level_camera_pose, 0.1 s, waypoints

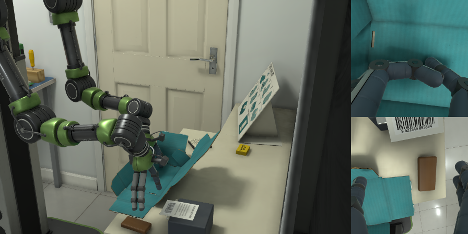R -75 693 1025, 14 97 -20, -37 -13 -92, 126, tips 0 -75 145, 12 74 147, -12 74 147. L -54 760 1304, 45 89 -8, -34 9 -94, 21, tips 0 33 145, 12 22 98, -12 -32 147. Base. Camera 1563, 0 39 92, 100 -1 0
R481673506514597480463487408126t500500500i500500500m500500500 L486690576545589492466509406021t500500500i500500500m500500500 B500500500

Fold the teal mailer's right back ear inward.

R484683505510598481464486408126m500499500 L487693576544589494466510406031t500510502i500500499m500501500
